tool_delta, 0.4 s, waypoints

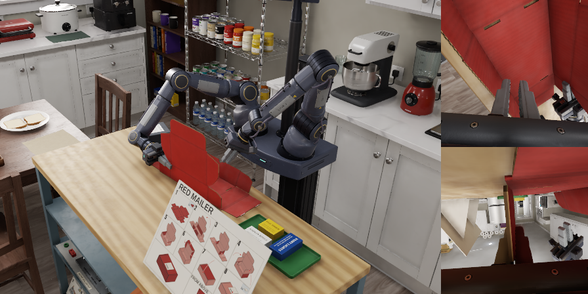R -188 1011 1667, 70 18 -69, 70 1 71, 3. L 42 962 1638, -52 85 11, -83 -47 -30, 12. Base. Camera 1075, 1 48 88, 100 -2 0

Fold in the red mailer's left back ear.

R502500500500501500497 L583508489488502571500 B500500500
